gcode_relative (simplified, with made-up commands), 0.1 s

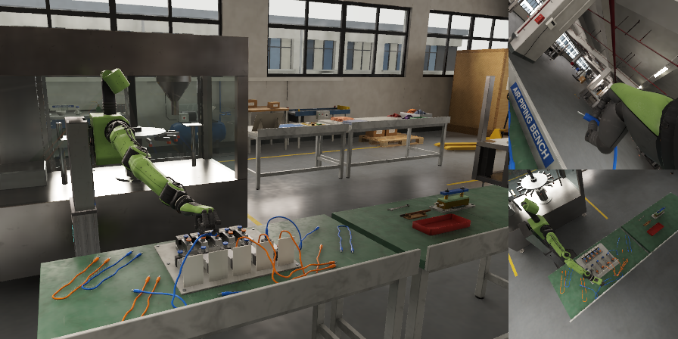R 225 -951 1094, 11 -56 -82, 47 -70 54, 0, tips 19 36 106, 19 56 108, 6 46 62, -10 44 56. Base. Camera -200 -2118 1629, 43 87 -24, 90 -44 1

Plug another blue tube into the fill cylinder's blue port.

G91 G1 X-1.6 Y-3.6 Z6.9 A-1.0 B-1.9 C-2.4 S0.4
